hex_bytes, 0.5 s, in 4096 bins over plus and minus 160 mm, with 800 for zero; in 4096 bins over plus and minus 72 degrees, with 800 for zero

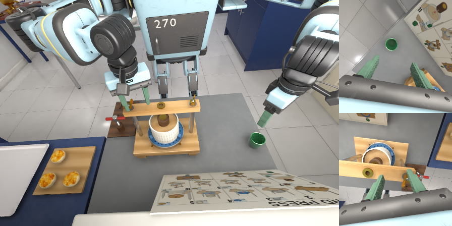R -129 349 330, 0 100 0, -93 0 -36, 56. L 291 407 300, 0 100 0, -81 0 -58, 78. Base. Camera 1340, -6 77 63, 100 8 0

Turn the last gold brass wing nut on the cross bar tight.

6407FB80B8008008007C98008008008008008004B9800800800
